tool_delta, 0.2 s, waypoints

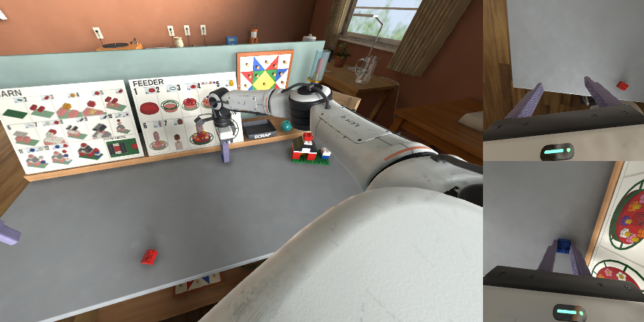R -72 491 545, 0 100 0, -29 0 96, 30. L -520 346 110, 0 100 0, 86 0 51, 106. Base. Head -37 44. Camera 509, 0 69 72, 100 0 0

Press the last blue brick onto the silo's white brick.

R496499471500500500470 B500500500
